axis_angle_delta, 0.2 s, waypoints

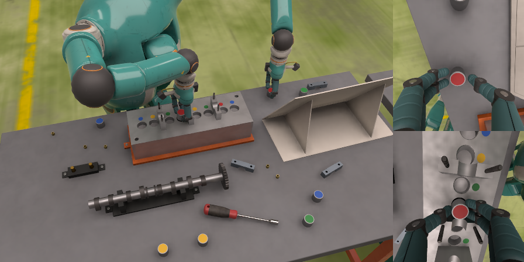R 314 -127 121, -10 -2 -99, -86 51 8, 22, tips 0 -19 144, 12 20 146, -12 19 146. L 471 236 30, 0 -1 -100, 57 -82 1, 35, tips 0 26 146, 12 -25 146, -12 -25 146. Base. Camera 811 -712 991, -37 50 -78, 81 59 -1

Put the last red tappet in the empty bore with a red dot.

right position: 0.0 0.0 -0.4; gripper: 0.7; thumb: 0.0 0.9 -0.3; index: 0.0 -0.7 -0.2; middle: 0.0 -0.7 -0.2
left position: 0.0 0.0 0.0; gripper: 3.5; thumb: 0.0 0.1 0.0; index: 0.0 0.0 0.0; middle: 0.0 0.0 0.0
